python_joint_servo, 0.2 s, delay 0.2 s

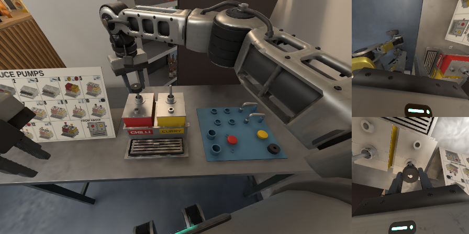R joints 96 1 -94 52 -83 91 -145, 545 1 976, 0 0 -100, -26 97 0, 41. L joints 116 62 -94 138 -68 93 -36, 280 200 1031, 0 0 -100, 92 -38 0, 22. Torso joints 395. Base. Head -17 49. Camera 115 -23 1265, 63 -19 -75, -29 -96 0
right.servo_j([1.674, 0.022, -1.635, 0.906, -1.449, 1.587, -2.524])
right.gripper.move(0.041)
left.servo_j([2.016, 1.076, -1.644, 2.403, -1.191, 1.628, -0.635])
left.gripper.move(0.022)
torso.move(0.395)
base.move(0.000, 0.000, 0.000)
head.move(-0.299, 0.851)

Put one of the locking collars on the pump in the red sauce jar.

right.servo_j([1.659, 0.023, -1.642, 0.910, -1.456, 1.572, -2.522])
right.gripper.move(0.031)
